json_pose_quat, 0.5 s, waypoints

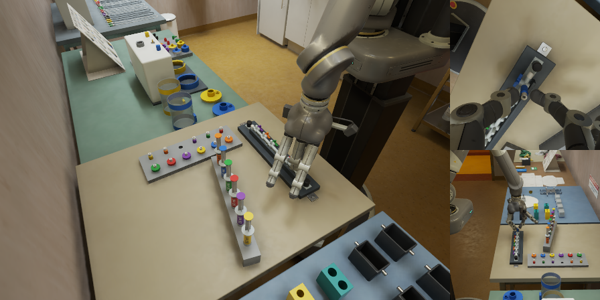R 391 249 86, 0 0 -100, 79 61 0, 15, tips 0 -21 176, 30 124 157, 0 18 178, -30 120 161. Base. Camera 727 634 599, -22 -68 -70, -94 34 -4
{"arm": {"position": [0.391, 0.249, 0.086], "rotation": [0.002, 0.443, 0.896, 0.000], "gripper": 0.015, "thumb": [0.000, -0.021, 0.176], "index": [0.030, 0.124, 0.157], "middle": [0.000, 0.018, 0.178], "ring": [-0.030, 0.120, 0.161]}, "base": [0.000, 0.000, 0.000]}

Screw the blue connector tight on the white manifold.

{"arm": {"rotation": [0.000, -0.094, 0.996, 0.000], "thumb": [0.000, -0.020, 0.176], "index": [0.030, 0.124, 0.158], "ring": [-0.030, 0.124, 0.157]}}
